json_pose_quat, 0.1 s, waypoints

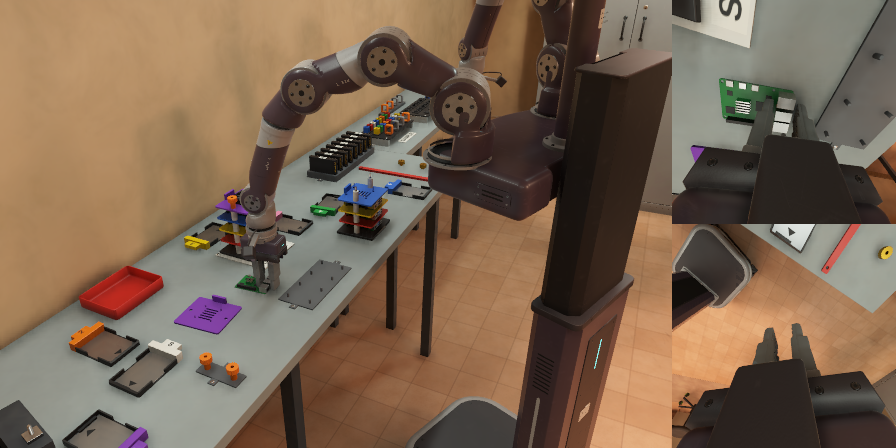R 391 -293 1067, 0 0 -100, 87 -50 0, 21. L 400 432 866, 0 0 -100, -90 -44 0, 27. Base. Camera -554 1022 1604, 67 -57 -47, -66 -75 -4
{"right": {"position": [0.391, -0.293, 1.067], "rotation": [0.000, 0.865, 0.502, 0.000], "gripper": 0.021}, "left": {"position": [0.400, 0.432, 0.866], "rotation": [0.003, 0.849, -0.528, 0.000], "gripper": 0.027}, "base": [0.000, 0.000, 0.000]}

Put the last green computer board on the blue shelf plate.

{"right": {"position": [0.391, -0.292, 1.068]}, "left": {"rotation": [0.002, 0.849, -0.528, 0.000], "gripper": 0.000}, "base": [0.000, 0.000, -0.001]}
